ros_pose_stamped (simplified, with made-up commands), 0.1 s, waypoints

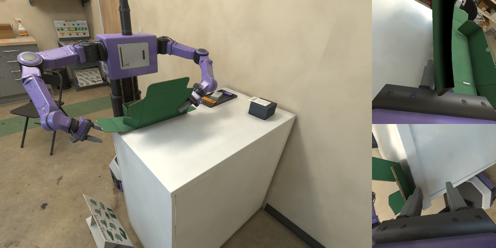R 458 -355 888, 9 79 -60, -2 -60 -80, 52. L 559 43 963, -15 -82 -54, -97 1 26, 7. Base. Camera 1309 -523 1442, -66 54 -52, 61 79 4
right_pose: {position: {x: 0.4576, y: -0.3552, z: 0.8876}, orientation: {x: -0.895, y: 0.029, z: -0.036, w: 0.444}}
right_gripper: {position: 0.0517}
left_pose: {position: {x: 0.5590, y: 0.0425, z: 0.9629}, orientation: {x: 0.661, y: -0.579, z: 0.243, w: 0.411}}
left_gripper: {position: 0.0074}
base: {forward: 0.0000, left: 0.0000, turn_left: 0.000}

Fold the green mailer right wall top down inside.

right_pose: {position: {x: 0.4611, y: -0.3317, z: 0.9591}, orientation: {x: -0.910, y: 0.049, z: -0.083, w: 0.404}}
right_gripper: {position: 0.0519}
left_pose: {position: {x: 0.5592, y: 0.0419, z: 0.9605}, orientation: {x: 0.660, y: -0.580, z: 0.244, w: 0.409}}
left_gripper: {position: 0.0000}
base: {forward: 0.0000, left: 0.0000, turn_left: -0.001}
